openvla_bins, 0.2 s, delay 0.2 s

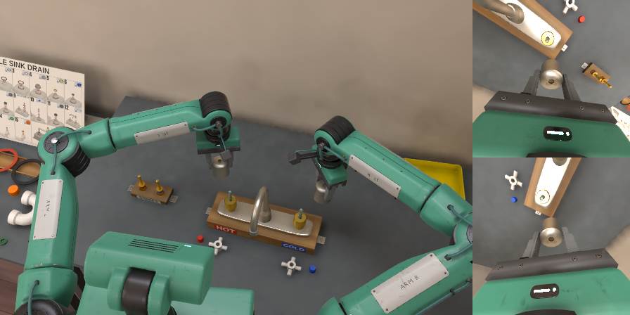R 229 79 1288, 2 62 78, -31 -74 59, 45. L -44 15 1350, 3 62 79, -100 9 -3, 45. Base. Camera 1260, -3 -62 -79

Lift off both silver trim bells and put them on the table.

143 133 147 131 165 176 81 121 130 156 128 109 103 82 128 128 128
